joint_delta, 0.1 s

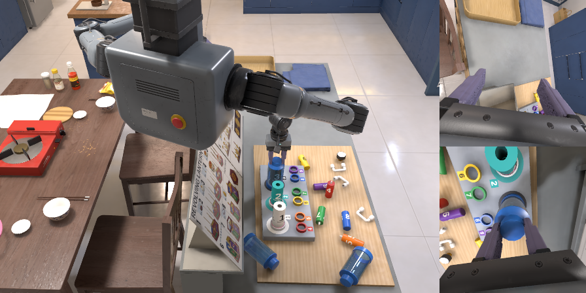R joints 53 45 -88 104 -72 -30 118, 362 -210 184, 0 0 -100, -43 90 0, 40. L joints 70 58 -69 102 -55 -14 -46, 615 247 459, 55 -33 -76, 5 -90 43, 94. Torso joints 666. Base. Camera -821 -551 1304, 68 34 -65, 43 -90 -2

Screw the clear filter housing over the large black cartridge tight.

R498500500500501499509510 L500500500501500500500500 B500500500
